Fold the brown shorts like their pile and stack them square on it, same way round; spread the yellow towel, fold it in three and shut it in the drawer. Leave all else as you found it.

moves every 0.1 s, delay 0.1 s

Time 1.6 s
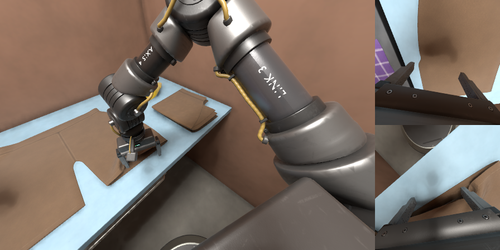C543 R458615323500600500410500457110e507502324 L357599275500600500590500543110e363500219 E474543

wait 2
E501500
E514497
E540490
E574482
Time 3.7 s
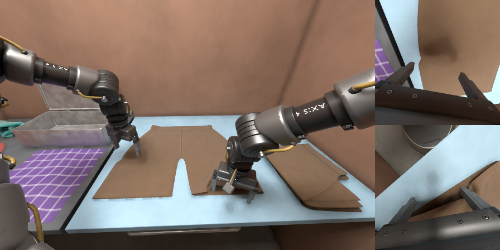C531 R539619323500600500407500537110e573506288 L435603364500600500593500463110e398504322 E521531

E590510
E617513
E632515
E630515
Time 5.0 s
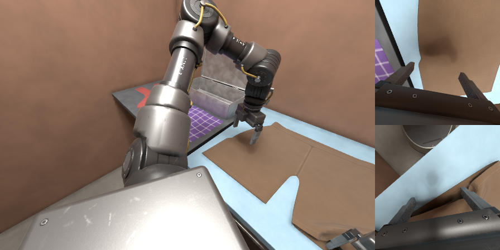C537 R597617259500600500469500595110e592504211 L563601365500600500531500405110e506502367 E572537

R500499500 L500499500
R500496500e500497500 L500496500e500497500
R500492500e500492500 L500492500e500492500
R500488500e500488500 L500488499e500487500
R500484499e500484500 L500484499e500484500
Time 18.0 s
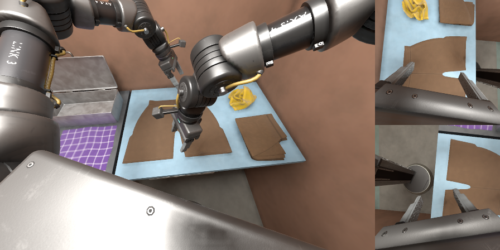C554 R490607310473596496462494592075e562507302 L492605392544590497494500400110e422522346 E517554

R472497487497517505495
R472497488497516505500
R472497488497516505495
R472497487497517504500
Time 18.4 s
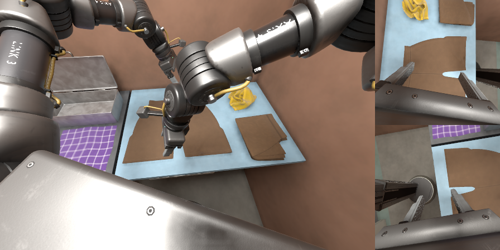C554 R479606305466594499485496599065e557509303 L492605392544590497494500400110e422522346 E517554

R474497488497516504500
R483498492498510503500
hold
R500500500
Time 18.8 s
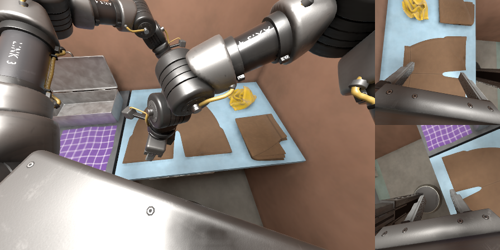C554 R469605300462592502506500600060e551511303 L493605392544590497494500400110e422522346 E517554

hold
hold
B500500502
B500500508
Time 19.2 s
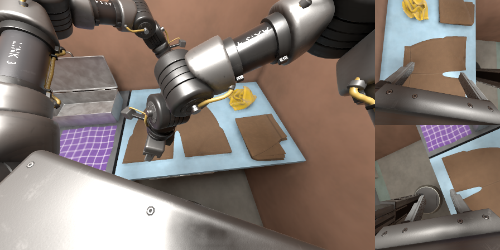C554 R469605300461592502506500600060e551511303 L492605392544590497494500400110e422522346 E517554

B500500518
B500500528
B500500537
L498499500 B500500546
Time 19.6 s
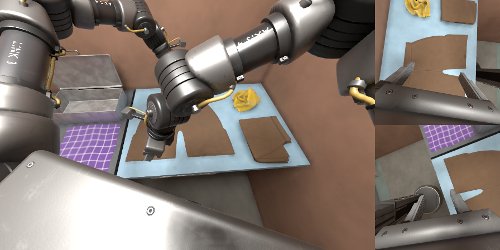C554 R469605300461592502506500600060e550511303 L492605392543590497494500400110e421522346 E517554

B500500554
R498500499 L498499499 B500500560
L499500499 B500500566
L499500499 B500500571
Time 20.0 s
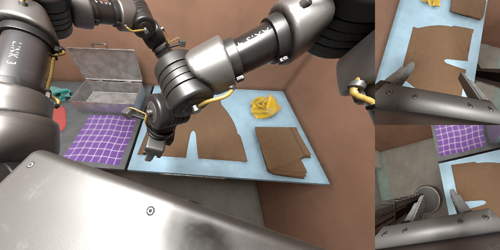C554 R469605300461592502506500600060e551511303 L492605392544590497494500400110e422522346 E517554

B500500577
B500500579
L499499500 B500500583
B500500583
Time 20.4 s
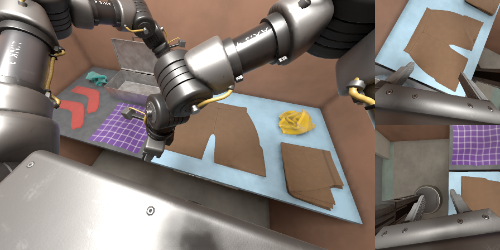C554 R469605300461592502506500600060e550512303 L492605392544590497494500400110e421522345 E517554

B500500585
B500500582
B500500582
B500500578
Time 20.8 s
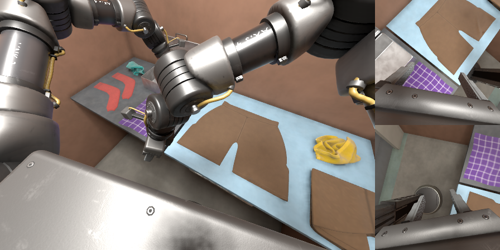C554 R469605300461592502506500600060e548512305 L492605392544590497494500400110e418522343 E517554

L501500499 B500500575
B500500569
B500500563
B500500556
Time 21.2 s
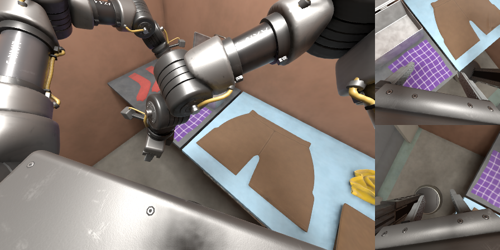C554 R469605300461592502506500600060e551512303 L492605392544590497494500400110e422522346 E517554

B500500548
L502499499 B500500539
R502499500 B500500530
L503500500 B500500522
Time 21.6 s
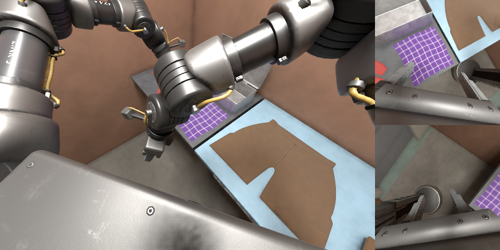C554 R469605300461592502506500600060e551512303 L492605392544590497494500400110e422522346 E517554

B500500512
L503500500 B502500504
B511500500
B524500500
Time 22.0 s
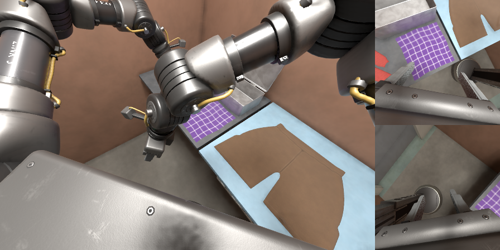C554 R469605301461592503506500600060e552511305 L493605392544590497494500400110e423522347 E517554

R502501503 L501502503 B537500500
B548500500
B556500500
B560500500
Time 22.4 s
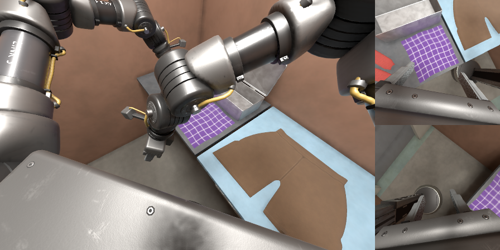C554 R469605301461592503506499600060e551512305 L493605392544590497494500400110e422523347 E517554

B562500500
B560500501
B554500501
B547500500
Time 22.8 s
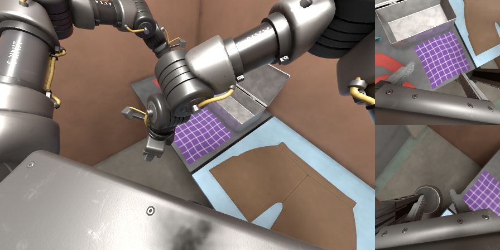C554 R469605300461592502506500600060e551511303 L492605392544590497494500400110e422522345 E517554

B536500500
B523500500
L499497495501500500500
B501500495
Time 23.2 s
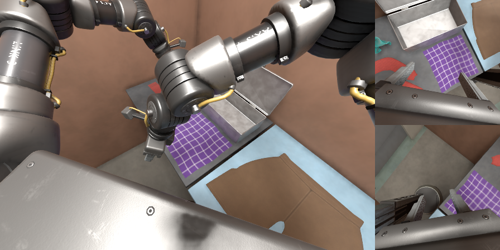C554 R469605300461592502506501600060e551511301 L492606391544590496494499400110e422522344 E517554

B499500486
B500500474
L503501502 B500500463
R504501505 B500500454
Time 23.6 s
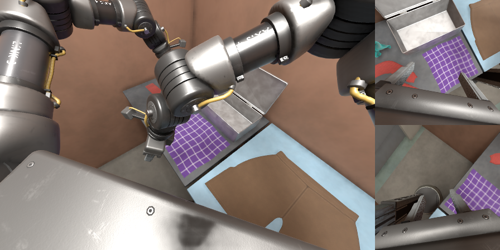C554 R469605301461592503506499600060e553512304 L493605392544590498494500400110e425522348 E517554

L504501502 B500500446
B500500438
L502498497 B500500432
R501499497500501500500 B500500427
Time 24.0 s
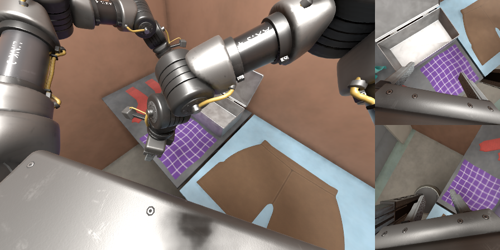C554 R469605300461592502506500600060e551511303 L493605391544590497494500400110e422522345 E517554

B500500422
B500500419
B500500418
B500500419
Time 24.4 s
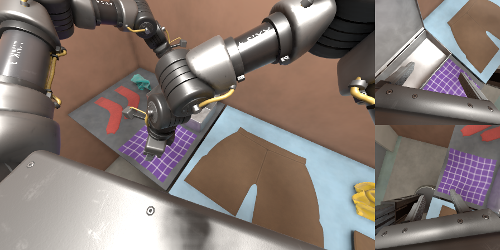C554 R469605300461592502507500600060e551511303 L493605392544590497494500400110e423522346 E517554

B500500418
B500500421
B500500427
B500500433
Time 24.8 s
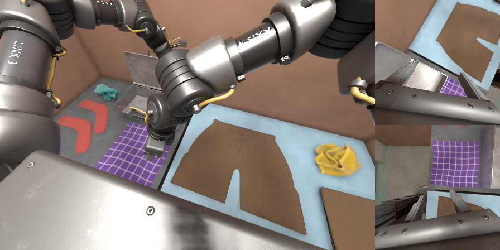C554 R469605300461592502507500600060e551511304 L493605392543590497494500400110e423522346 E517554

B500500439
B500500447
L498499499 B500500455
B500500465
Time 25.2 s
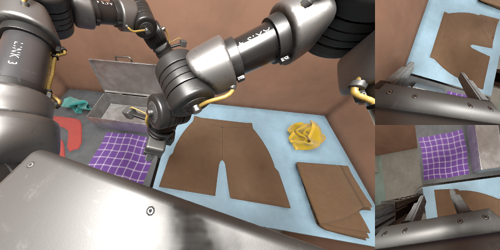C554 R469605300461592502507500600060e552511302 L493605392543590497494500400110e424522347 E517554

B500500475
R498500500 L498500500 B500500486
R497500500500499500500 L497500500
hold
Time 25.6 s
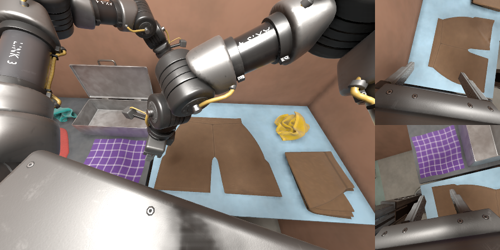C554 R469605300461592503507500600060e551511303 L493605392543590497494500400110e422522346 E517554

hold
hold
hold
hold
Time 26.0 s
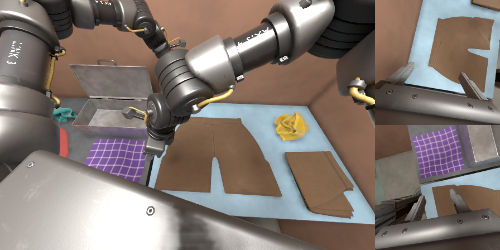C554 R469605300461592502506500600060e551512303 L493605392544590497494500400110e422522346 E517554

R500502500 L500502500
R500506500e500506500 L499506500e500506500
R499511500e500511500 L499511500e500511500
R500516500e501516499 L500516500e500516500
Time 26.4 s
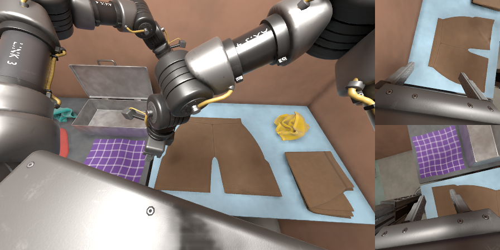C554 R469605300461592502506500600060e551512304 L492606392544590497494500400110e422523346 E517554

R500520500e500520500 L501519500e500520500
R501524499e500524501 L501524500e500524501
R501526500e499525502 L501526500e500525501
R500525500e499523501 L500525500e500523501
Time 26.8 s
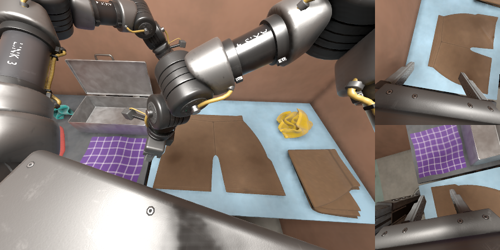C554 R469606300461592502506500600060e551512304 L492606392544590497494500400110e422523346 E517554

R500522500e500522500 L500522500e500521500
R500521499e500521500 L500521499e500521500
R500520499e500521500 L500520499e500521500
R500519500e500520500 L500519499e500520500
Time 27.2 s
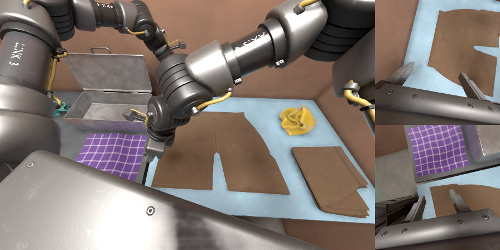C554 R469607300461592502506500600060e551513304 L493607392544590497494500400110e422524346 E517554

R500519500e501519500 L500519500e500519500
R501519500e501519500 L500519500e500520500
R500520500e500520500 L500520500e500520500
R500519500e500520500 L500519500e500520500
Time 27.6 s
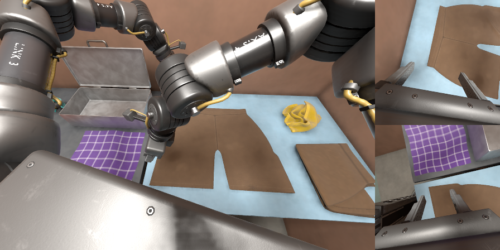C554 R469607300461592502506500600060e551513304 L492607392544590497494500400110e422524346 E517554

R500520499e500520500 L500520500e500520500
R500520499e500520500 L500519500e500520500
R500520500e500520500 L500520500e500520500
R500519500e501519499 L501519500e500519500
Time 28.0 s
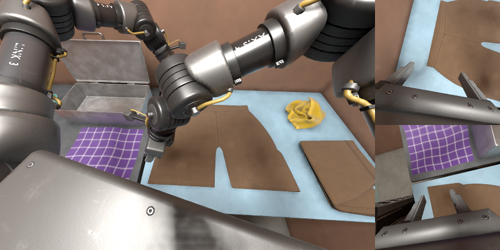C554 R469607300461592502506500600060e551513304 L492607392544590497494500400110e422524346 E517554

R501520500e501520499 L500520499e500520500
R501523500e500523500 L500523499e500523500
R500522500e500523500 L500522500e500523500
R500522500e500523500 L500523500e500523500
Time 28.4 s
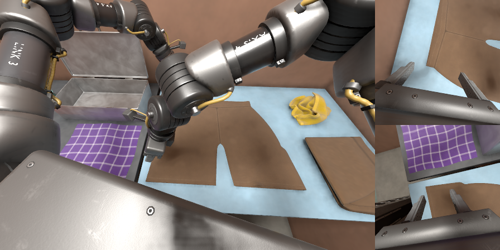C554 R469607300461592502506500600060e551513304 L492607392544590497494500400110e422523346 E517554

R500521500e500521500 L501521500e500521500
R500521499e500521500 L500521500e500521500
R500521499e500521500 L500520500e500521500
R500521500e500521500 L500521500e500521500
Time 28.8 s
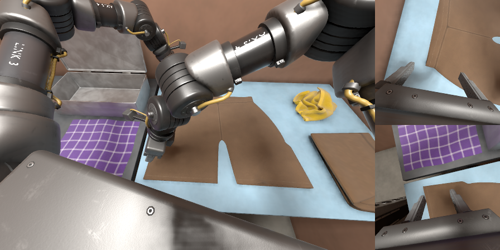C554 R469607300461592502506500600060e551513304 L493607392544590497494500400110e422523346 E517554

R500519500e501519499 L500519500e500520500
R500514500e501516498 L500514500e500517499
R500509500e501511498 L500508499e500511499
L501503499
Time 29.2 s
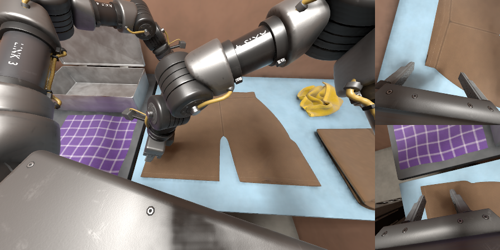C554 R469606300461592502506500600060e551512304 L492606392544590497494500400110e422523346 E517554

hold
hold
hold
hold
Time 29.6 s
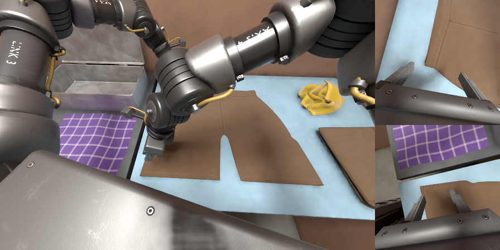C554 R469605301461592502506500600060e551511304 L493605392544590497494500400110e422522346 E517554

hold
R498509497 L503509498500500501490
R495519495 L506518496500500501482e502516505
R494523494 L507523495500499501500
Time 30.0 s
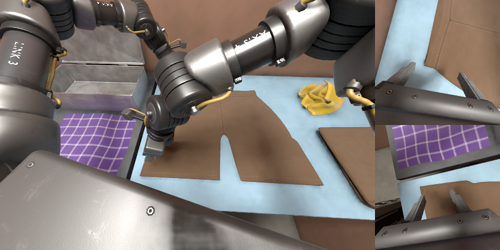C554 R468607300461592502506500600060e550512304 L493607392543590497494500400098e422523346 E517554

R494522495 L506523496500499501492
R494519495 L506520496
R495518495500499500500e493519506 L507517496500500501492
R496515496e497525508 L506515496
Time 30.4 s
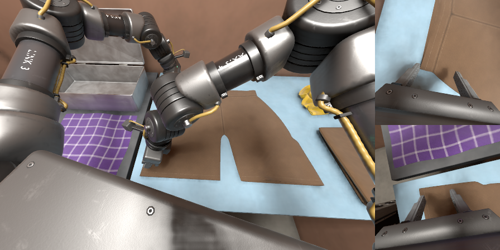C554 R466616298461592502506500600060e546519305 L496616390542591498494500400078e424529348 E517554

R497514496e501528509 L505514497500499501492
R497512496e500527507 L503513497
R497510497e501525506 L503509498501500500492
R497508498e502520505 L502506498501500500500
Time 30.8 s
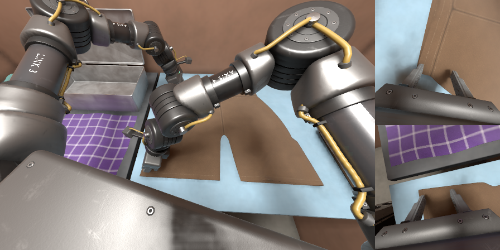C554 R464622296461592502505500600060e545532309 L498622388541591498495500400060e426533349 E517554

R499505499e501515503 L502505498
R500503499e501509502
hold
hold
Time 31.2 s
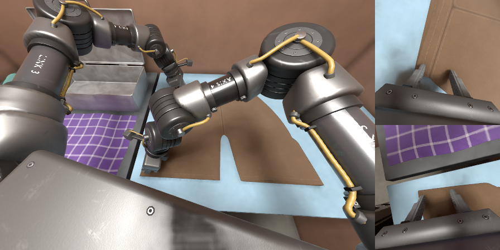C554 R464623296461592502505500600060e546536310 L498623388541591498495500400060e426534349 E517554

hold
R500501500 L500501500
R500502500 L500503500
R500503500 L500504500
R500504500e501505501 L500503500
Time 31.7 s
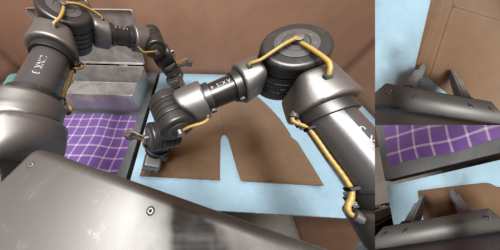C554 R464624296461592502505500600060e546537310 L498624388541591498495500400060e426534350 E517554

R500504499e500508501 L501503500
R500503500e500507501 L501503500
R500503500 L500503500
hold
